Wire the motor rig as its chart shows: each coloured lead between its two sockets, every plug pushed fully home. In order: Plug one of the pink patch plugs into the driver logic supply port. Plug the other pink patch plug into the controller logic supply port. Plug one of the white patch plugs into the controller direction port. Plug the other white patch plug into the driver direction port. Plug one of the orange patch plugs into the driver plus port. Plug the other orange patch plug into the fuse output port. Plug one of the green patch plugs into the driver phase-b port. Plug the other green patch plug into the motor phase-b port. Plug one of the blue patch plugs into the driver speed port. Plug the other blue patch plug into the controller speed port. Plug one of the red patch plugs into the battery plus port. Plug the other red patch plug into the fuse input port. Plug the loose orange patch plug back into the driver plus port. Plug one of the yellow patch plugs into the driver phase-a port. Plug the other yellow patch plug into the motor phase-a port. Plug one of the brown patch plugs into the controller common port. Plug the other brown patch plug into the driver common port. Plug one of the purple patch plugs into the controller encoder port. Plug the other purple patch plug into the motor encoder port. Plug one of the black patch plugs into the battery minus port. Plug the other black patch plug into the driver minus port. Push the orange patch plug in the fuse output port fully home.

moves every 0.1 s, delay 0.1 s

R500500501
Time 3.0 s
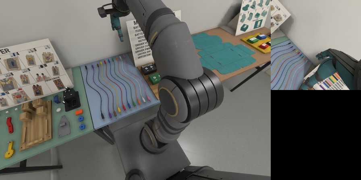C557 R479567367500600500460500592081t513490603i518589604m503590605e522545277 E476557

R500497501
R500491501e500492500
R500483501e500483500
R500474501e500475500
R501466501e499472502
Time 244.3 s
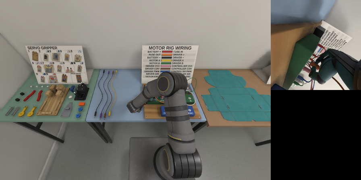C552 R542654361596527505497491600001t516528590i516546591m506538553e536573317 E500552

hold
R501501501499500505500
R501502501498499511500
R501505501496498517500
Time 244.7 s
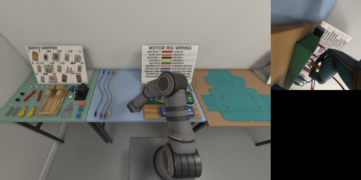C552 R542654361596529505497491600001t516529590i516546591m506538553e536573317 E500552

R501507500496498520500
R501509500495498522500e523483488
R501509500496498522500e524484488
R501511500496498518500
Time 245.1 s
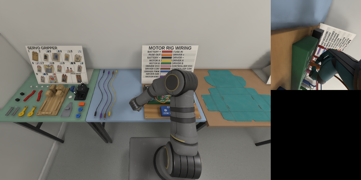C552 R542657361586550505497496600001t515529590i516546591m506538553e543566313 E500552

R501513501
R500512500
hold
Rt503518490
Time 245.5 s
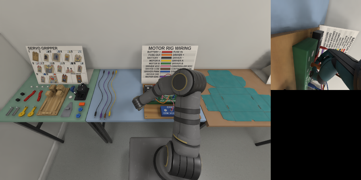C552 R540662360581559505497497600001t514529589i516547591m506538553e544568311 E500552

hold
hold
hold
hold
Re506507505
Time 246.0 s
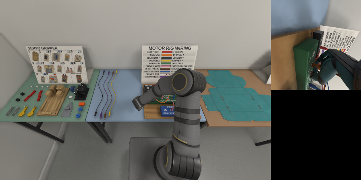C552 R540662360581559505497497600000t512530589i515547591m506538553e544568311 E500552

Re516513508
Re525518510
Rt504515492i503485490e530522511
R501504501499499500500t502506497i501493496
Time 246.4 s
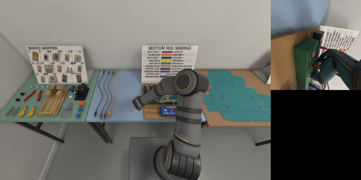C552 R540662360581559505497497600000t512530589i515547592m506538553e550571313 E500552

R501503501499497500500t500499500i500499500
R501501500499494500500i500501500e510501498
R501500500499493499500t501499500i500502500
R502498500500496499500t501498500i500502499
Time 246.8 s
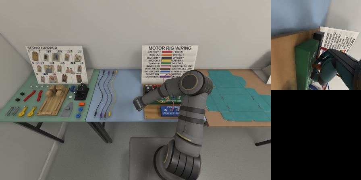C552 R542660361580559508491498600003t511528589i515549592m506538553e556570314 E500552

R501499501500501499500t500495501i499504499
R501499501500504500500t501492502i499509499m500499504
R500499500500506500500t502493501i499507500m500500505
R497495500500505500500t502498500m500499508
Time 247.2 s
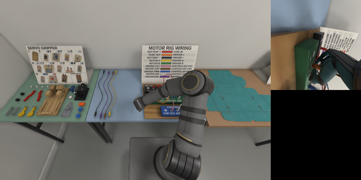C552 R542659361581559507493498600014t512521590i514556591m506537555e556570314 E500552

R492489500t502501500m499499507
R486476500m499500505
R481462499500499501500m500500504
R473449497499490506500m500500501e503464467
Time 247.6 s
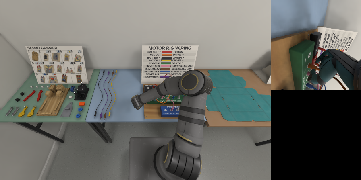C552 R539655361581559505496498600013t514521590i514557591m505537562e555569313 E500552

R466443494498479511500e511454448
R456449491497469516500e515454439
R449461488497465519500e516463440
R443474488495464523500e521478452
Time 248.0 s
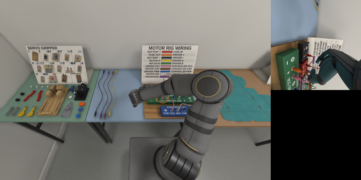C552 R526638359568570523471497596013t514522590i514557591m505537562e558554296 E500552

R441482487494465525500e530493468
R442488486491466527500
R443491485489468529500
R444495483485470529500
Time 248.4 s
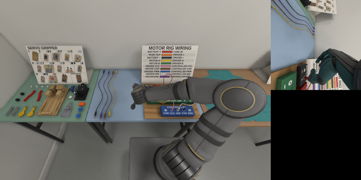C552 R509634356540585535443493582013t514522590i514557591m505537562e564552289 E500552

R444499482481471529500
R445504482476472526500
R445509483473473524500e518545542
R445513486470474519500e512562557
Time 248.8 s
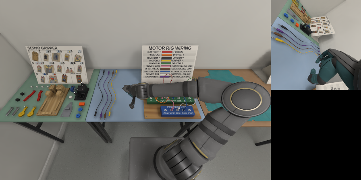C552 R488635349502598519421489561013t514522590i514557591m505537562e576562295 E500552

R444518487468474515500e502580567
R445525487466472511500
R446532486466470507500
R450542485468468504500
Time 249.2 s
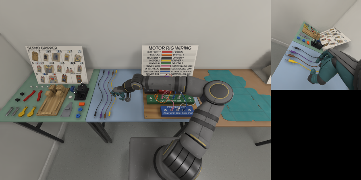C552 R471641344488598483408495539013t514522590i514557591m505537562e574587315 E500552

R455551484470467503500
R467559484475471502500
R480562486482477501500e454559514
R491554489489485501500e470545505
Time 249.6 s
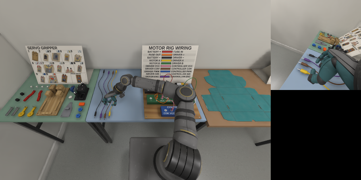C552 R459657338496588453400500508013t514522590i514557591m505537562e557609326 E500552

R498541493
R500525496
R501513498
hold
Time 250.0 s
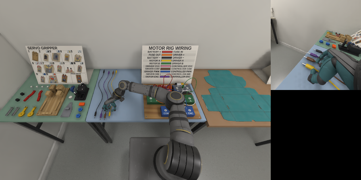C552 R458668336499586448400500501013t514522590i514557591m505537562e553617326 E500552

hold
hold
hold
R501501495
R501503490
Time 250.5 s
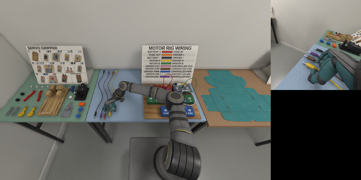C552 R458669336499586448400500501013t514522590i514557591m505537562e553617326 E500552

R502505490
R503505493
R505504497
R508504499
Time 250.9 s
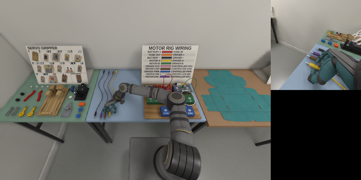C552 R459670334499586449400500501013t514522590i514557591m505537562e554618325 E500552

R510505499
R509506500
R506506500
R502505500
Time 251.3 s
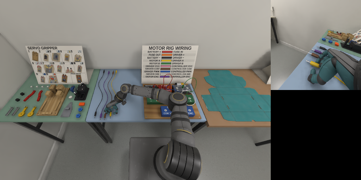C552 R461672334499586449400500502013t514522590i514557591m505537562e556618325 E500552

R501503500
hold
hold
Rt500505500i500496500
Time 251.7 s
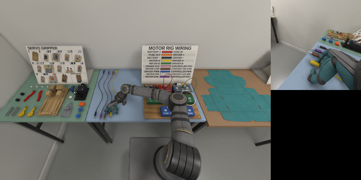C552 R461672334499586449400500501013t515522590i514557591m505537562e556619325 E500552

hold
hold
Ri500502500
hold
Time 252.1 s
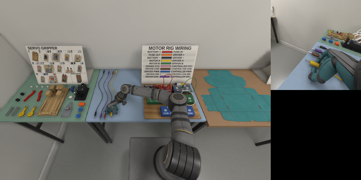C552 R461673334499586449400500501007t515526590i515554591m505536562e556619325 E500552

hold
Rt500502501
hold
hold
Rt499502500
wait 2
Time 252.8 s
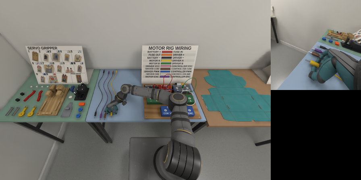C552 R461673334499586449400500501006t516528590i515557591m505537562e556619325 E500552

Rt499497500
Rt499500499i500497500m500500499
Rt500504497i501494498m500500497
Rt500507497i501492497
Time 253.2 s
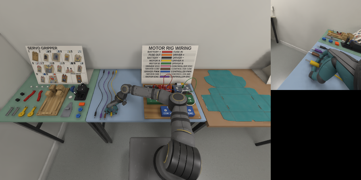C552 R461673334499586449400500501005t515528590i515555591m505537561e556619325 E500552

R501499500i501493497m500500497
R501494500t500504499i500496499m500500497
R500487500t500502500i500497500
R500479500t500500501i500499501m500500497
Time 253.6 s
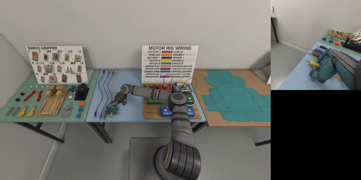C552 R462673334499586449400500501000t515532588i515552589m505537558e557618325 E500552

R500478500
R501484500t500502499i500497499m500500498
Rm500501498
Rt500503499
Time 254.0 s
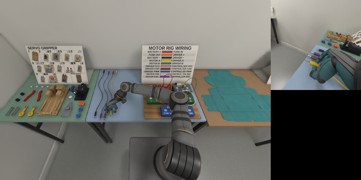C552 R461667333499586449400500501001t515531590i515552591m505537555e557615325 E500552

hold
R500499500
hold
R500492500t501505498i501495498
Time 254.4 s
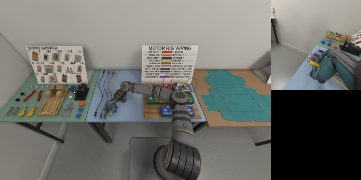C552 R461666333499586448400500501001t515531590i515552591m505538554e557615325 E500552

R501479500t501507496i501493497e501492501
R503460500e505486500
R508442500m500500499
R515428500
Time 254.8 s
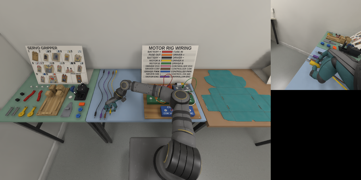C552 R462661334499586449400500501000t515532589i515551590m505538554e558613325 E500552

R523421500t501508496i502491496
R529418499t501510495i502490495e521464491
R533417499t501512494i502488494e521468489
R535418499t501514493i502487493e519470488
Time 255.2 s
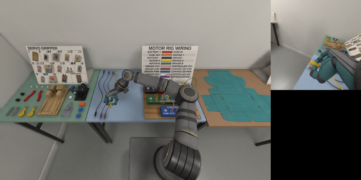C552 R467639334499586449400500502000t515532589i516551590m505538553e563603324 E500552

R537417499t502515491i503486492e517470487
R537419499503500499500t502516491i503485491e515466485
R536421500509502497500t503516490i503484490e513461482
R532427500518504494500i503484490e511456478
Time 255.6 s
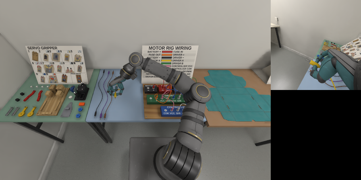C552 R479610334499587450400500502000t515533589i516551590m505538553e571590318 E500552

R527436500527507492500
R523445501535509491500
R520451501539510490500
R520455503542511490500
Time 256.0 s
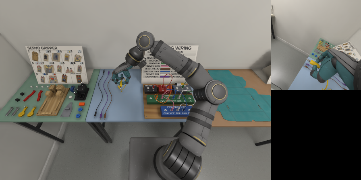C552 R488590335504597477401506511000t515533589i515551590m505538553e575575308 E500552

R522458505542511491500
R527466510542512491500e517476458
R535476515541513489500e522486459
R540494522541512487500
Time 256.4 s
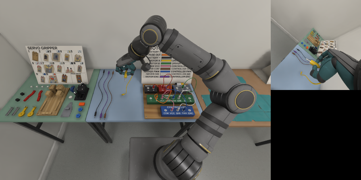C552 R495578338513597521404508526000t515533589i515551590m505538553e580566295 E500552

R543515530540511483500
R543533538538508480500
R543546545536504477500
R544553548532499477500
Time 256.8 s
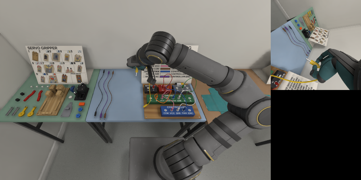C552 R507580347530580552409509540000t515533589i515551590m505538553e586566287 E500552

R547556549528494478500
R550557545523490481500
R554558539518487485500
R559559528512484491500
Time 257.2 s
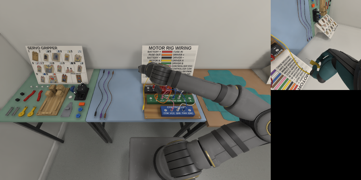C552 R522595363544550575411517542000t515533589i515551590m505538553e592569279 E500552

R564559516507482497500
R562551503504482503500
R553539494502484507500t501512493i502487493
R544527489500488509500t501508496i502491496m500501499e500503450
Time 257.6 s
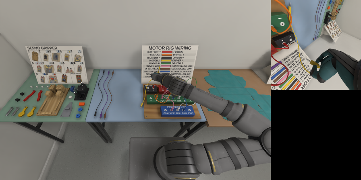C552 R542614370530538587405518525000t515533589i515551590m505538553e603584261 E500552

R540519489500491509500t500506498i500493497
R541516489500491510500t501506497e512562465
R545515486499488512500t502507497i499492496e512597469
R547514482499483514500m500499501e504607473
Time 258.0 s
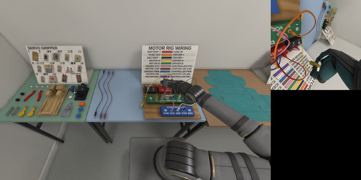C552 R555621367517541590402509515000t515532590i515551591m505539552e605597249 E500552

R551512479499478515500t502509496i502491496e494594484
R562511481500472514500t502511494i502490494e494562500
R573510486501469512500t502513493i503488493e499533519
R581512494502474508500t502514492i503486492
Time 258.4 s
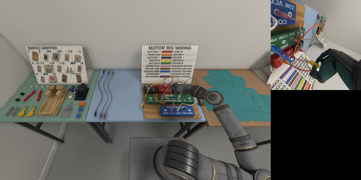C552 R569625361495544590400496497000t515532590i515551591m505538553e604619245 E500552

R579516501503482504500t502515490i501485490
R566529505t504516490i498484490
R548538507i502484490
R528539505
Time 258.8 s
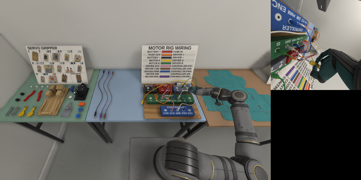C552 R592630360471540587404489474000t514533589i516550591m505538553e605623255 E500552

R513532503
R505520501i503485491
R501510501t502512494i502488494
Rt501507497i501492497m500501499
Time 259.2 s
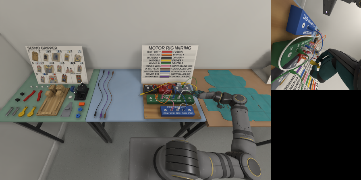C552 R599641361471540587404489473000t516533589i515550591m505538553e604626259 E500552

Ri501493497
hold
hold
hold
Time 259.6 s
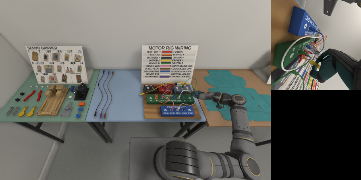C552 R599642361471540587404490473000t516532590i515551591m505539552e604626259 E500552

hold
hold
R499500501
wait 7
R500501501
R500508503504500499500
R500517504509500498500e497508499
R500525504513500497500e496512498
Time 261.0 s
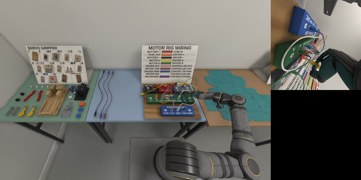C552 R599643362471539588404490473000t516532590i515551591m505539552e604627259 E500552

R500527503515500496500e495513496
R500523502511500497500e497509497
R500515501e499503498
R500508501
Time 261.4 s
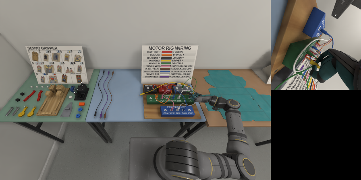C552 R599650363472527592404497472000t516532590i515551591m505539552e603630258 E500552

hold
hold
hold
hold
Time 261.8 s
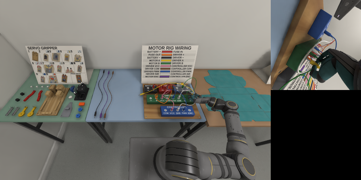C552 R599651363472526592404498472000t516532590i515551591m505539552e603630258 E500552

hold
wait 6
Rt500507496i502492495m500499501
hold
hold
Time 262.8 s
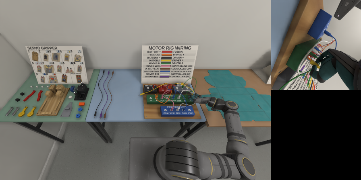C552 R599651363472526592404498472000t516532590i515551591m505538552e603630258 E500552

hold
hold
hold
hold
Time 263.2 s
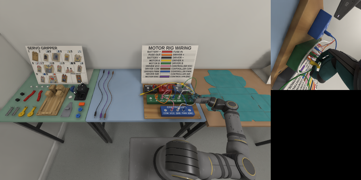C552 R599651363472526592404498472000t515532590i516551591m505538553e603630258 E500552

R499500500499500503500
R499500500498500506500
R499502500
R499505501
R499506501
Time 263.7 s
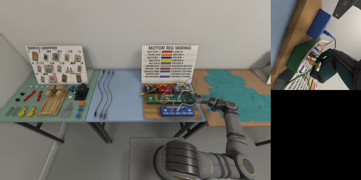C552 R599652363471526592404493472000t515532590i516551591m505538553e603631259 E500552

R499507501
hold
hold
hold
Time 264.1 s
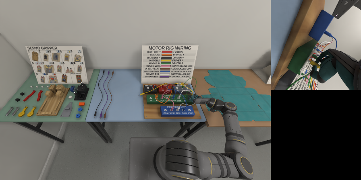C552 R599653363471526592404492472000t515532590i516550591m505538553e602631259 E500552

Rt502510495i501491496
Rt502511494i501489495
Rt503513492i502488493
Rt503515491i503486492
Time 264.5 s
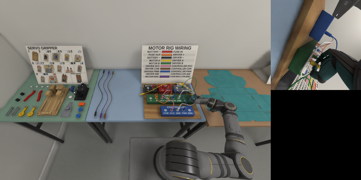C552 R599654363471526592404493472000t515532590i515550591m505538553e602631259 E500552

Rt503516490i503485491
Rt503517490i503484490
R500501501499500500500
R500502501494500497500i503484490
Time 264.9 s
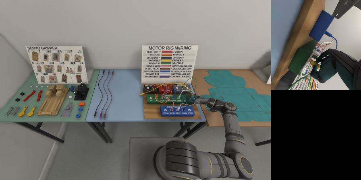C552 R599654363471527592404493472000t514533589i516550591m505538553e603631259 E500552

R500504501488499494500
R500506501483499492500
R500507501480498491500
R500508501479498490500
